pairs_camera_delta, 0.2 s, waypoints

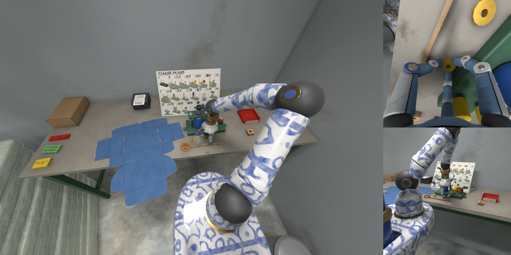R 102 61 795, 0 62 78, -12 -78 62, 20, tips 0 -17 145, 19 10 147, -12 9 146. Base. Head -10 51. Camera 678, 0 -62 -78

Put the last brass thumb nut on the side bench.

position x=+0 y=+2 z=+3 grip=-14 thumb thumb_x=+1 thumb_y=+6 thumb_z=-3 index index_x=-19 index_y=-8 index_z=-10 middle middle_x=+9 middle_y=-3 middle_z=-4 | base forward=+0 left=+0 turn_left=+0.0 | head pan=-0.1 tilt=-0.1
